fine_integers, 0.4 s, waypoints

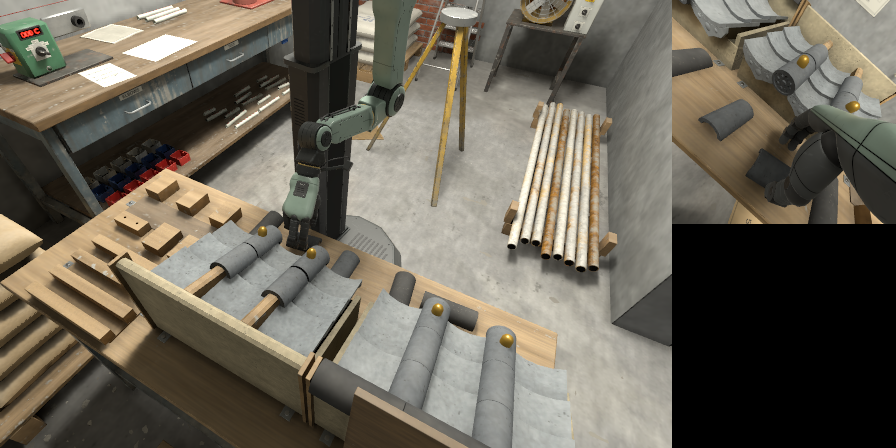R 122 -399 56, 1 1 -100, 29 -96 -1, 68, tips 19 13 149, 31 100 150, 8 99 150, -13 48 79. Base. Camera 557 -910 788, -38 58 -72, 81 58 3
12176,-39885,5588,-31025,-4522,-109,6751,1916,1280,14872,3055,9960,14991,791,9922,14973,-1325,4835,7935,0,0,0

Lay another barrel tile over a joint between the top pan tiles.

12178,-39904,5027,-31022,-4571,-88,5996,1916,1780,14872,3055,9560,14991,791,9522,14973,-1328,4826,7910,-4,0,-5
